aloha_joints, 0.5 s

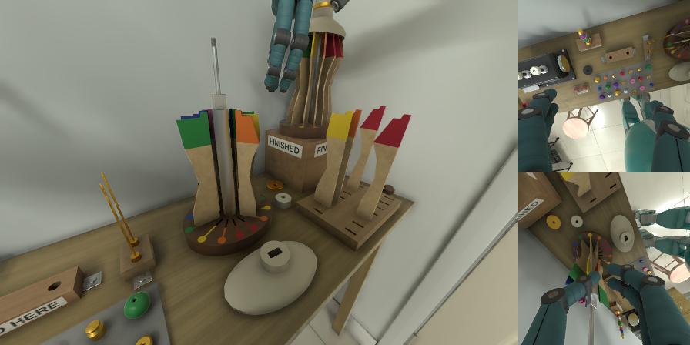R joints 109 66 -84 97 -63 81 63, 471 -153 1059, -5 20 -98, -98 17 9, 9, tips 0 -14 145, 12 13 146, -12 12 146. L joints 94 97 -54 121 -63 102 -39, 340 322 1126, 1 -1 -100, 0 -100 1, 126, tips 0 75 145, 12 -74 147, -12 -74 147. Torso joints 472. Base. Head -19 27. Camera 194 -30 1053, 84 -29 -45, -32 -95 0
[1.635, 1.701, -0.940, 2.112, -1.107, 1.783, -0.681, 1.00, 0.000, 0.075, 0.145, 0.012, -0.074, 0.147, -0.012, -0.074, 0.147, 1.906, 1.144, -1.460, 1.687, -1.100, 1.413, 1.101, 0.07, 0.000, -0.014, 0.145, 0.012, 0.013, 0.146, -0.012, 0.012, 0.146, 0.472, 0.000, 0.000, 0.000, -0.330, 0.471]

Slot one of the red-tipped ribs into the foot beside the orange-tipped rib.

[1.633, 1.699, -0.942, 2.111, -1.109, 1.782, -0.682, 1.00, 0.000, 0.075, 0.145, 0.012, -0.074, 0.147, -0.012, -0.074, 0.147, 1.864, 1.219, -1.423, 1.678, -1.087, 1.573, 0.469, 0.08, 0.000, -0.014, 0.145, 0.012, 0.012, 0.146, -0.012, 0.013, 0.146, 0.473, 0.000, 0.000, 0.000, -0.329, 0.469]
